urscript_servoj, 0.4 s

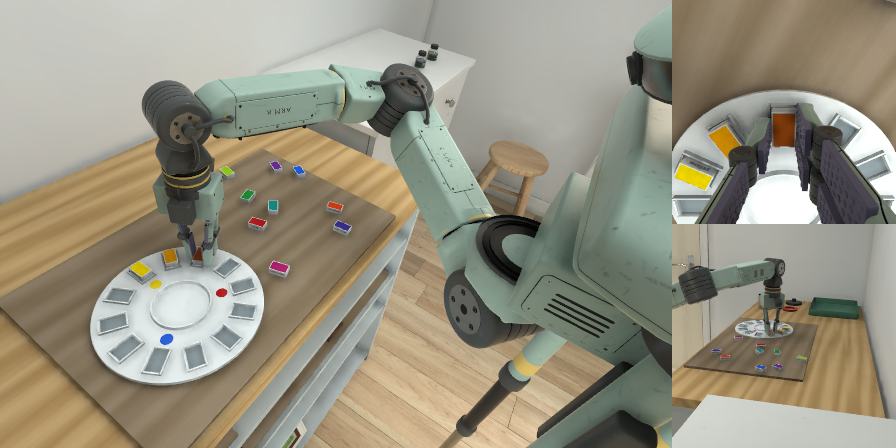R joints 38 112 -81 104 -67 93 129, 669 149 43, 0 0 -100, -87 -50 0, 19. Torso joints 551. Base. Camera 274 431 543, 34 -66 -67, -82 -55 12
servoj([0.6552, 1.9563, -1.4182, 1.8229, -1.1617, 1.6159, 2.2559])
rq_move(214)
set_torso([0.551])
set_base([0.000, 0.000, 0.0000])

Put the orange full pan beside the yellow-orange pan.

servoj([0.6557, 1.9553, -1.4197, 1.8245, -1.1631, 1.6139, 2.2562])
rq_move(192)
